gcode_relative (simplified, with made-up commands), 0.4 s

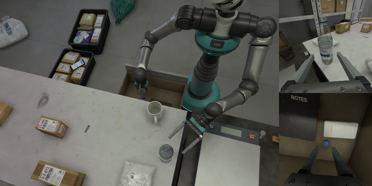R 267 -377 72, -1 0 -100, 6 -100 0, 44. L 617 -84 333, 77 -54 -34, -57 -82 -1, 80. Camera 862 -102 1274, -43 -22 -88, -30 95 -9

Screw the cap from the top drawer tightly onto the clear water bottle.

T1 G91 G1 X0.0 Y-1.3 Z-25.0
T2 G91 G1 X27.6 Y-21.9 Z-1.3
